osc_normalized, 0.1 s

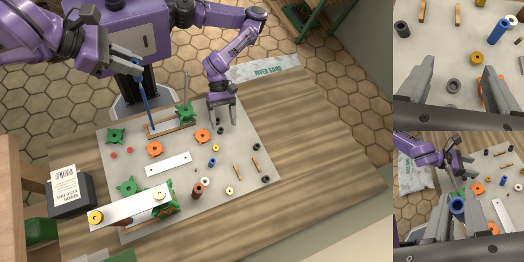R 427 -30 382, 18 74 -65, 97 -24 0, 19. L 538 202 91, 75 -13 -64, -17 -99 0, 64. Base. Camera 785 -66 786, -34 22 -91, 42 91 6

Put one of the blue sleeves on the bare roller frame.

[0.000, 0.000, -0.041, 0.000, 0.000, 0.000, 0.99, 0.000, 0.000, -0.042, 0.000, 0.000, 0.000, 0.20, 0.000, 0.000, 0.000]
